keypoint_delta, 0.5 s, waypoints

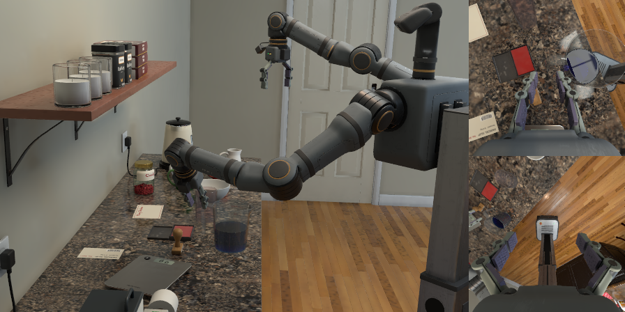R 154 259 2077, 0 100 0, 74 0 68, 106. L -99 579 1747, 20 82 54, 94 0 -35, 36. Camera 735, 1 24 97, 100 -3 0

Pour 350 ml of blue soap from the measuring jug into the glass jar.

R500500501499501500499501500 L515563537501500498501500499
